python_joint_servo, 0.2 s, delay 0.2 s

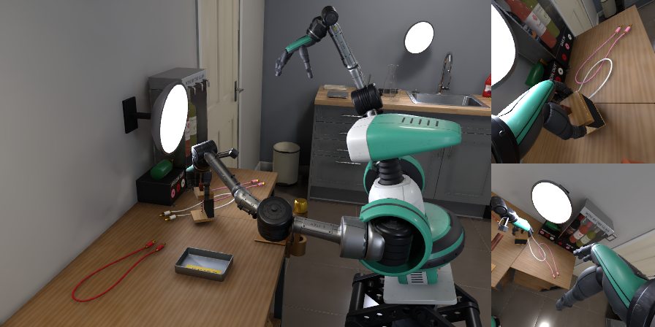R joints 168 30 -88 49 -83 114 -159, 470 -244 506, 0 0 -100, 100 0 0, 96, tips 15 -12 123, 21 106 124, 4 106 125, -13 107 122, -28 104 102. L joints 107 11 -61 47 82 -76 -18, 709 9 112, 0 0 -100, -61 79 0, 66, tips 16 -6 125, 21 -88 125, 4 -88 125, -13 -88 121, -27 -83 109. Torso joints 130. Base. Camera 140 1144 720, 32 -87 -37, -94 -35 2
right.servo_j([2.924, 0.518, -1.536, 0.859, -1.443, 1.994, -2.766])
right.gripper.move(0.096)
right.move_thumb(0.015, -0.012, 0.123)
right.move_index(0.021, 0.106, 0.124)
right.move_middle(0.004, 0.106, 0.125)
right.move_ring(-0.013, 0.107, 0.122)
right.move_little(-0.028, 0.104, 0.102)
left.servo_j([1.864, 0.183, -1.072, 0.828, 1.427, -1.319, -0.318])
left.gripper.move(0.066)
left.move_thumb(0.016, -0.006, 0.125)
left.move_index(0.021, -0.088, 0.125)
left.move_middle(0.004, -0.088, 0.125)
left.move_ring(-0.013, -0.088, 0.121)
left.move_little(-0.027, -0.083, 0.109)
torso.move(0.130)
base.move(0.000, 0.000, 0.000)

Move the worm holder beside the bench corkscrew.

right.servo_j([2.926, 0.518, -1.536, 0.858, -1.443, 1.995, -2.767])
left.servo_j([1.822, 0.426, -1.068, 1.158, 1.477, -1.367, -0.222])
left.gripper.move(0.052)
left.move_thumb(0.017, -0.036, 0.121)
left.move_index(0.021, -0.071, 0.124)
left.move_middle(0.004, -0.078, 0.124)
left.move_ring(-0.012, -0.084, 0.121)
left.move_little(-0.027, -0.084, 0.109)
